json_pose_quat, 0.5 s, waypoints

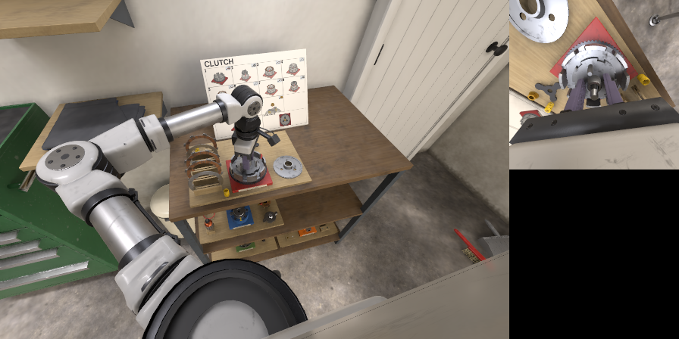R 680 -133 78, 0 0 -100, -84 54 0, 33. Camera 243 -22 582, 61 -18 -77, -29 -96 0
{"arm": {"position": [0.680, -0.133, 0.078], "rotation": [0.001, -0.480, 0.877, 0.000], "gripper": 0.033}}

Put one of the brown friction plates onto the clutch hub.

{"arm": {"position": [0.679, -0.128, 0.121], "rotation": [0.000, -0.480, 0.877, 0.000], "gripper": 0.024}}
